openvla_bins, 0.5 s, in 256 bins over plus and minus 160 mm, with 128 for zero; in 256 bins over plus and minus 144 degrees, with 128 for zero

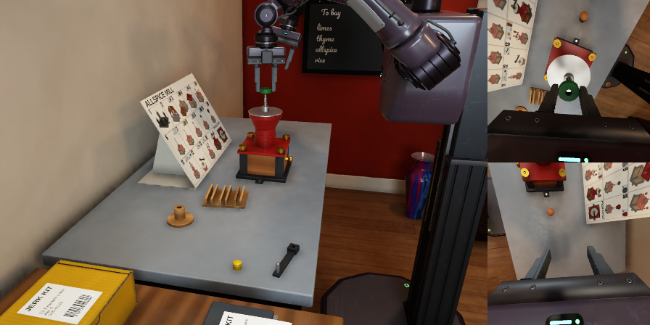R 123 -364 1461, -27 93 25, -94 -31 14, 64. L 67 -229 1212, 1 92 40, 100 -2 2, 37. Base. Camera 553, -1 -92 -40

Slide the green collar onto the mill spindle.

128 128 128 128 128 128 149 128 134 131 128 128 128 62 128 128 128
